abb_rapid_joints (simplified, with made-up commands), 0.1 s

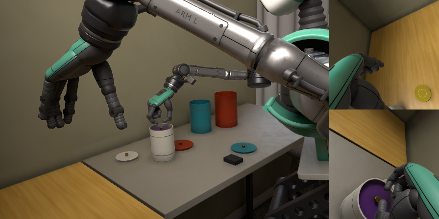R joints 71 43 -59 95 80 -62 -14, 566 -91 134, 4 5 -100, 55 83 6, 8, tips 17 30 106, 18 64 107, 6 43 72, -10 40 64, -22 40 57. L joints 98 111 -58 112 101 -83 4, 356 496 346, -1 -1 -100, -100 -1 1, 96, tips 15 12 123, 21 -106 124, 4 -106 125, -13 -107 122, -28 -104 102. Torso joints 223. Base. Camera 24 850 477, 47 -85 -26, -88 -46 -8
T_ROB_R: MoveAbsJ [70.6,43.2,-59.2,94.9,79.6,-62.1,-13.7], v10, fine, tool0;
T_ROB_R: g_MoveTo 8.5;
T_ROB_R: Set_thumb [17.4,30.1,106.0];
T_ROB_R: Set_index [17.8,64.0,107.4];
T_ROB_R: Set_middle [6.2,43.0,71.7];
T_ROB_R: Set_ring [-9.7,40.4,63.9];
T_ROB_R: Set_little [-21.9,40.0,57.5];
T_ROB_L: MoveAbsJ [98.4,111.5,-57.8,111.9,100.9,-83.1,3.9], v10, fine, tool0;
T_ROB_L: g_MoveTo 96.0;
T_ROB_L: Set_thumb [15.0,12.0,123.1];
T_ROB_L: Set_index [21.1,-105.7,124.2];
T_ROB_L: Set_middle [4.0,-106.2,125.3];
T_ROB_L: Set_ring [-12.5,-106.9,121.5];
T_ROB_L: Set_little [-28.1,-104.4,102.2];
Set_torso [222.7];
Set_base [0.0,0.0,0.0];

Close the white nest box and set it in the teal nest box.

T_ROB_R: MoveAbsJ [72.6,41.4,-59.0,93.1,78.5,-63.4,-11.3], v100, fine, tool0;
T_ROB_R: g_MoveTo 14.1;
T_ROB_R: Set_thumb [17.4,25.9,106.1];
T_ROB_R: Set_index [17.8,66.3,107.5];
T_ROB_R: Set_middle [6.2,43.1,73.7];
T_ROB_R: Set_ring [-9.7,40.5,65.8];
T_ROB_R: Set_little [-21.6,39.8,57.8];
T_ROB_L: MoveAbsJ [98.4,111.4,-57.8,111.8,100.9,-83.1,3.9], v10, fine, tool0;
Set_base [0.0,-0.1,0.0];
